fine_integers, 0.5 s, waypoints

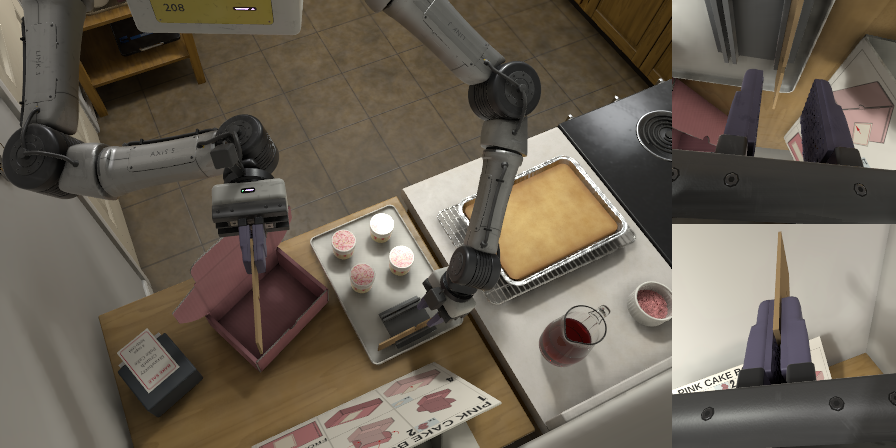R 583 126 580, 99 15 0, 15 -99 0, 3. L 472 424 102, 17 -33 -93, 89 45 0, 30. Base. Camera 888 240 1242, -48 -2 -88, -3 100 0
58282,12571,57977,-21419,-1602,-21453,254,47207,42370,10154,14647,23918,-2868,3034,0,0,0

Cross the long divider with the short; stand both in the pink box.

58286,12563,57929,-21427,-1573,-21423,0,47278,42423,4977,14409,23995,-2836,3034,-20,-13,2
